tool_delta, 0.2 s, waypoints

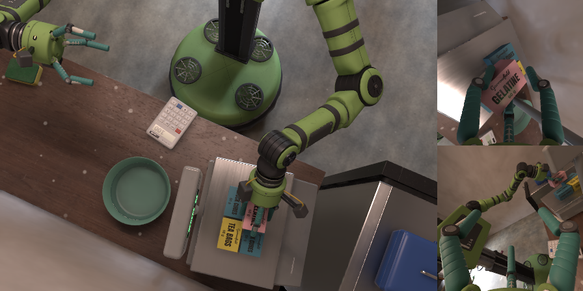R -252 747 311, 97 7 -22, -23 17 -96, 102. L 88 928 -34, -14 75 -65, -16 -67 -73, 62. Camera 1153, 0 99 16, 100 0 0

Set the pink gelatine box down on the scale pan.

R500500500500500500501 L533450482501499499499
